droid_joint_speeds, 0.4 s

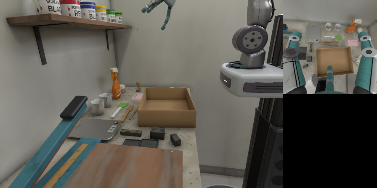R joints 4 -8 112 29 113, 445 -23 1350, 73 -5 -68, -32 -90 -28, 119, tips 0 -69 123, 59 34 123, -59 34 123. Torso joints 779. Camera 313 787 1270, 23 -92 -32, -97 -22 -5

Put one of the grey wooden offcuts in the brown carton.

[-0.06, 0.02, 0.20, -0.23, -0.10, 0.16, 0.000, 0.030, 0.000, -0.025, -0.015, 0.000, 0.025, -0.015, 0.000, 0.000]
